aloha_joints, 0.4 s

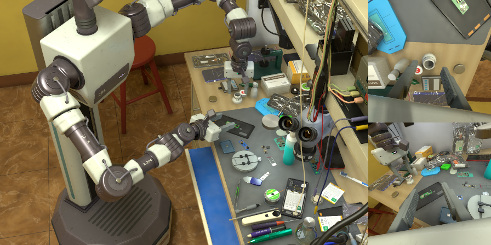R joints 55 17 -84 103 -14 -18 -121, 460 219 100, 24 92 -32, 97 -25 0, 54. L joints 103 73 -116 114 -75 -2 73, 388 422 49, 0 0 -100, -84 -54 0, 54. Torso joints 645. Camera 1129 -978 1499, -41 57 -72, 82 57 -2
[1.798, 1.267, -2.032, 1.986, -1.316, -0.040, 1.272, 0.52, 0.955, 0.298, -1.471, 1.803, -0.238, -0.320, -2.106, 0.52, 0.645]

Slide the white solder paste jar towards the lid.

[1.718, 1.244, -2.047, 1.947, -1.243, -0.081, 1.253, 0.52, 0.955, 0.298, -1.471, 1.802, -0.238, -0.319, -2.106, 0.52, 0.645]
